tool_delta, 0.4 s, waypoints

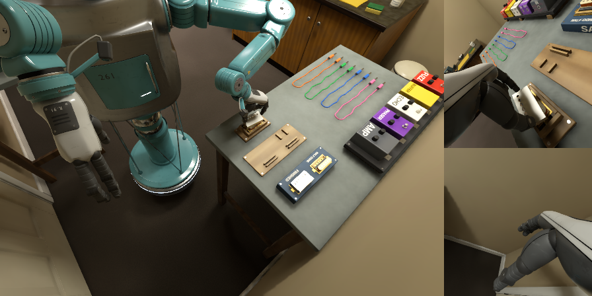R -204 350 180, 0 100 0, 36 0 -93, 96, tips 15 -12 123, 21 106 124, 4 106 125. L 124 625 528, 0 100 0, -87 0 -49, 39, tips 15 -9 125, 15 -82 125, 6 -43 69. Base. Camera 700, 0 85 53, 100 -1 0

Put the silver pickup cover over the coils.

R500500500 L499500503500500481485t501496500i500503500m500499500
